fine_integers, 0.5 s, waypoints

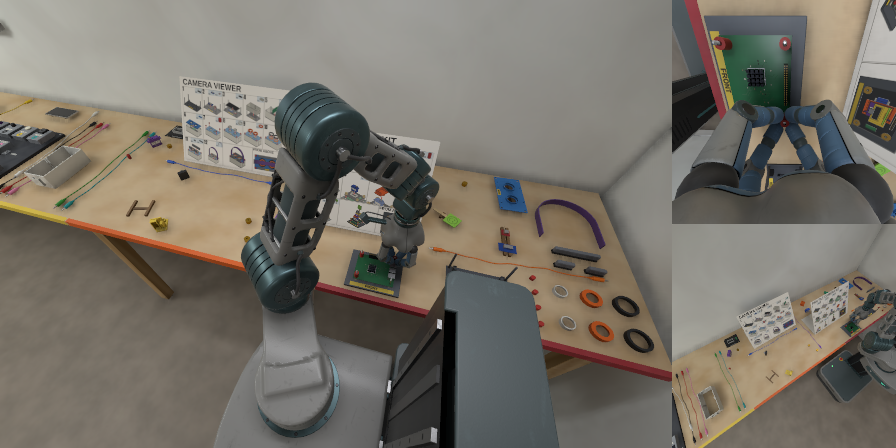R -79 -374 53, 0 1 -100, -70 -71 0, 11, tips 0 -14 156, 15 0 157, 0 16 157, -15 0 156. Base. Head -74 50. Camera -39 89 720, 17 -61 -77, -96 -27 0
-7888,-37376,5340,-29031,11869,16,1143,0,-1416,15648,1533,0,15679,0,1627,15671,-1470,0,15646,0,0,0,-12987,8782

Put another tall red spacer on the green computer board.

-7892,-37378,6111,-29032,11872,16,1637,0,-1785,15642,1726,0,15677,0,1823,15670,-1787,0,15654,2,0,4,-12984,8782
